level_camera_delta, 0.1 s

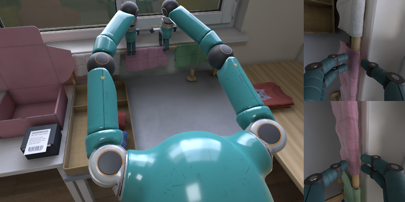R 60 491 1004, -6 91 41, -17 -41 90, 24, tips 0 -21 146, 12 20 146, -12 20 147. L -111 492 970, -9 91 40, -19 -41 89, 24, tips 0 21 146, 12 -20 146, -12 -20 147. Base. Camera 721, 0 65 76, 100 0 0

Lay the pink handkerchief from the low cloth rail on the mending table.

R500505502500500500501t500500500i500500500m500500500 L500505502500500500501t500500500i500500500m500500500
